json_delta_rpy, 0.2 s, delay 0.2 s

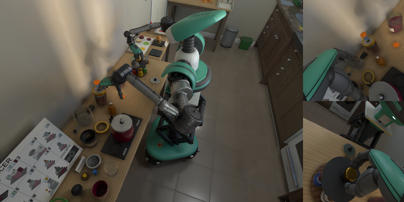R 445 -221 141, -1 2 -100, -95 31 1, 43, tips 15 18 124, 24 76 125, 6 76 125, -10 40 65, -21 39 59. L 346 391 355, 0 0 -100, -94 34 0, 96, tips 15 12 123, 21 -106 124, 4 -106 125, -13 -107 122, -28 -104 102. Base. Camera -7 931 996, 17 -64 -75, -95 -31 6

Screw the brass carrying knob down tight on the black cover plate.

{"right": {"position": {"x": 0.6, "y": -0.1, "z": 0.5}, "rotation": {"roll": 0.0, "pitch": 0.0, "yaw": 0.6}, "grip": 0.41, "thumb": {"thumb_x": 0.0, "thumb_y": -10.0, "thumb_z": 1.2}, "index": {"index_x": 0.8, "index_y": 5.2, "index_z": 0.3}, "middle": {"middle_x": 0.0, "middle_y": 5.2, "middle_z": 1.1}, "ring": {"ring_x": 0.0, "ring_y": -1.5, "ring_z": 2.2}, "little": {"little_x": 0.0, "little_y": -0.8, "little_z": 2.7}}}
